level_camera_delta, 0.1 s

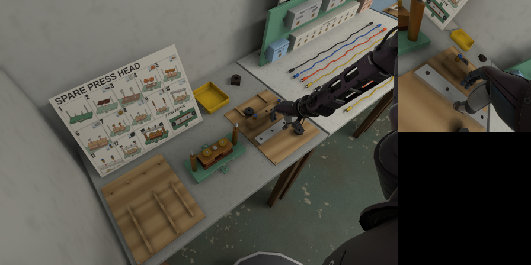R 249 703 531, 0 100 0, -59 0 81, 36, tips 12 15 105, 20 64 106, 6 64 106, -8 33 56, -18 33 50. Base. Camera 741, -5 81 58, 100 6 0

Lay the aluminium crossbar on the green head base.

R501501500500500500501t500500500i500500500m500500500r500500500l500500500 B500500500
